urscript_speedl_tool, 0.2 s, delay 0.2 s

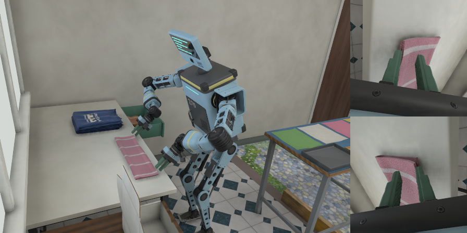R -234 932 1777, -65 70 -28, 64 71 28, 24. L -40 930 1362, -65 71 -28, -64 -70 -31, 24. Base. Camera 1769, 2 40 91, 100 -6 0

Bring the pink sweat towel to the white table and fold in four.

speedl(in_tool([-0.002, -0.062, -0.106, -0.32, 0.01, 0.00]), a=5) # right
rq_move(180) # right
speedl(in_tool([-0.005, 0.063, -0.103, 0.33, 0.00, 0.00]), a=5) # left
rq_move(180) # left
set_base([0.000, 0.000, 0.00])
